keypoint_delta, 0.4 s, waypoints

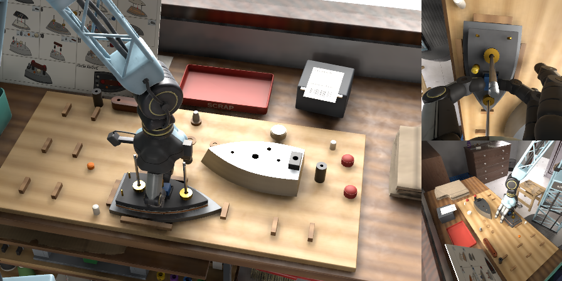R -115 1034 894, -1 100 2, 20 -1 98, 18, tips 0 -24 155, 30 94 176, 0 17 158, -30 98 175. Base. Camera 1088, -1 71 71, 100 2 0

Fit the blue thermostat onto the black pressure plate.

R501495501502499515496500485t500520491i500501500m500470483r500500500 B500500500
